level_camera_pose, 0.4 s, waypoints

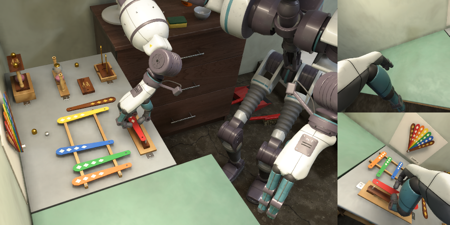R -78 869 858, -1 100 3, -91 0 -41, 7, tips 24 38 133, 26 76 135, 9 55 79. L 291 670 472, 0 100 0, 60 0 80, 119, tips 22 14 152, 30 -130 154, 6 -130 154. Base. Camera 920, 3 68 73, 100 -5 0
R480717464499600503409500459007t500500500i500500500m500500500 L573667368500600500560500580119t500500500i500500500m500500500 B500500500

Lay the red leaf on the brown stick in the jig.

R482718465500600504409501459000t501505498i500496498
